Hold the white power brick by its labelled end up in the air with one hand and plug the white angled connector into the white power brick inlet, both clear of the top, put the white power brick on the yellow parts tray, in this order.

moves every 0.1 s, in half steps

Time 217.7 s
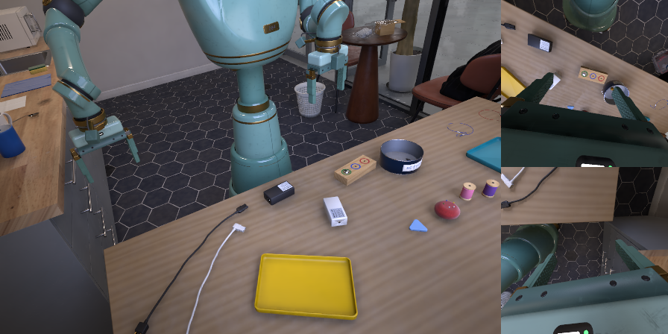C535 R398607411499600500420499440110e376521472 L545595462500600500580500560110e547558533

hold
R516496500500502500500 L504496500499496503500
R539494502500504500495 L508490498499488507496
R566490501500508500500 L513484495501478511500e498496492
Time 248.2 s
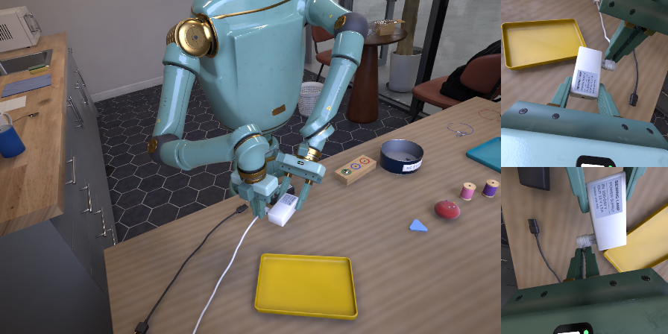C535 R489642394501600499579499439006e428607431 L509643401456567441419500559045e563555476

R502498499
hold
hold
R505500497
R510500493
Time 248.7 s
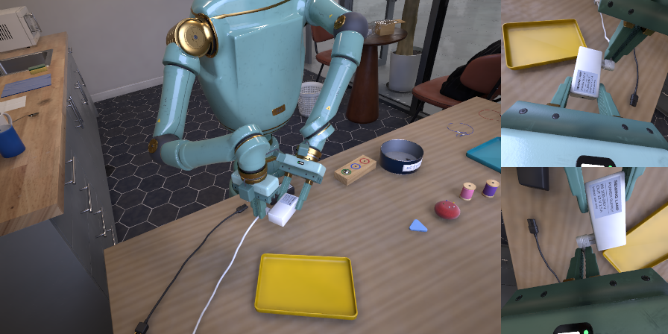C535 R489642394501600499579499439006e429607430 L509643401457567440419500559045e562555476

R515498490
R515498490
R516498492
R516498492
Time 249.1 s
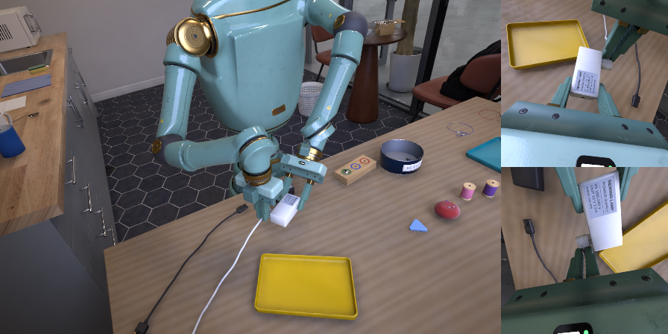C535 R491643392500600499579500439006e431607429 L510643401458567439418501558045e562555476

R516496492
hold
hold
R505498502
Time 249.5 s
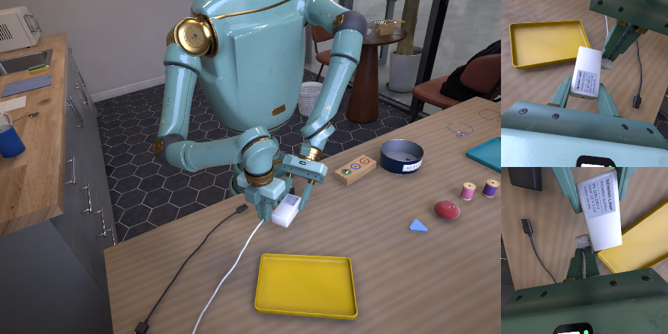C535 R492643391499600499579500439006e433607428 L511643400459567439417501556045e562554476

R499498507
R494496510e491506509
R492496511
R492498511
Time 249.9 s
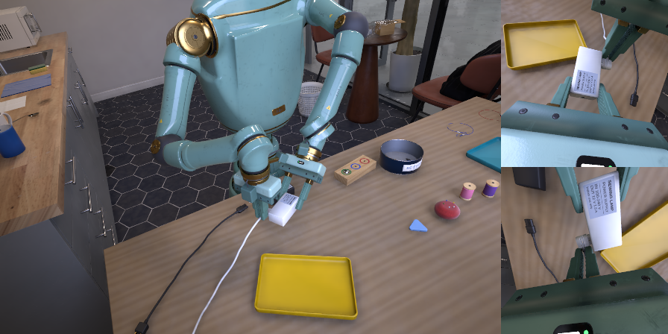C535 R490642393500600498579499439006e430607430 L509643401456567440419500559045e563555476

R493498508
hold
R499498503
hold
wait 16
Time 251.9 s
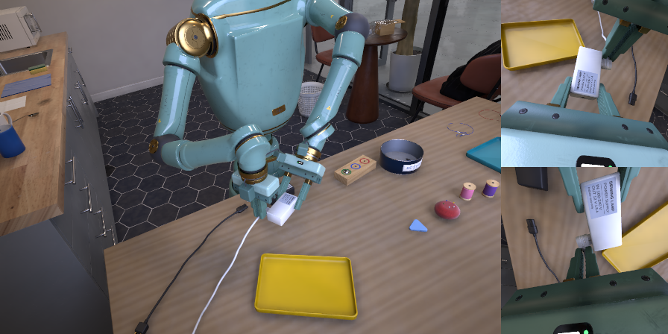C535 R489642394501600498579498438006e429607430 L509643402455567441420500560045e563556476

hold
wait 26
R501500502500500500510
hold
hold
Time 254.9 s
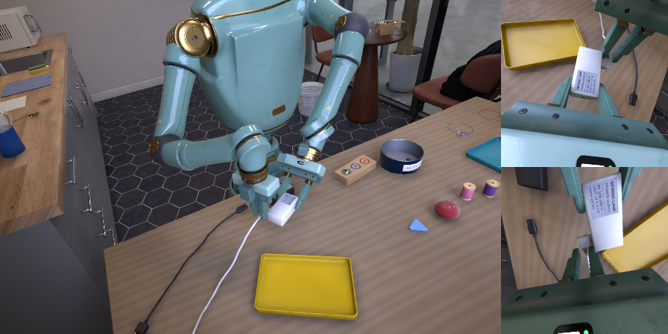C535 R489642394501600499579498438016e429607430 L509643402456567441420500560045e563555476

hold
hold
R496498497
R494498492
R491498487
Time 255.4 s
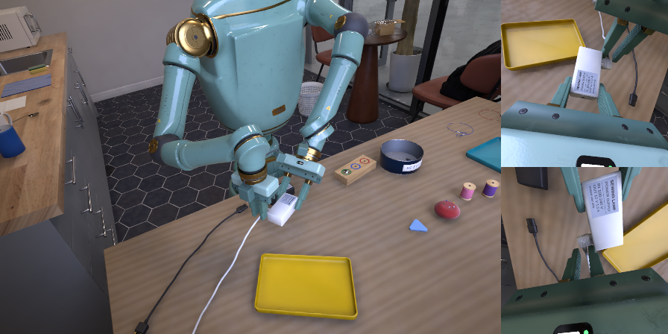C535 R489642393501600499579498439016e429607430 L509643401456567441420500560045e563555476

R490498485
R491498487
R494500492
R495500496
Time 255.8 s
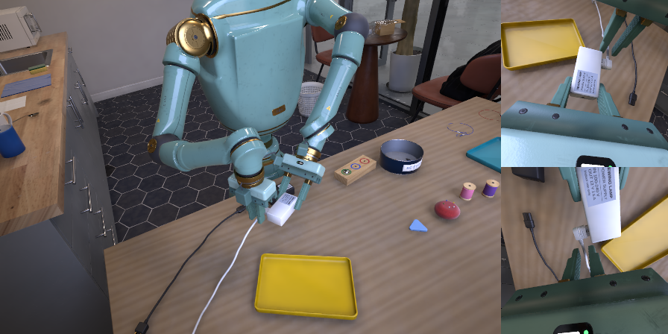C535 R487642391501600499579498439016e428607430 L509643402455567441420500560045e563556476

R497500499500500500540
R498498501500500500540
R498498501500500500540
R500498500500500500528
